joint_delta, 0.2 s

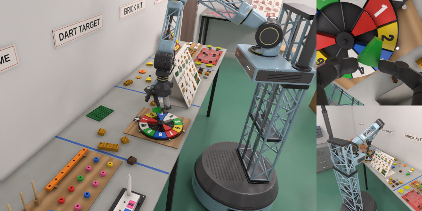R joints 18 62 50 112 107 -48 -41, 615 198 79, -1 -5 -100, 48 -88 4, 31, tips 0 -30 158, 30 105 171, 0 24 160, -30 105 171. Torso joints 632. Base. Camera 674 1365 826, -3 -85 -53, -100 0 6

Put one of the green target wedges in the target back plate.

R468495502546474509523485t500502499i500500500m500496498r500500500 B500500500
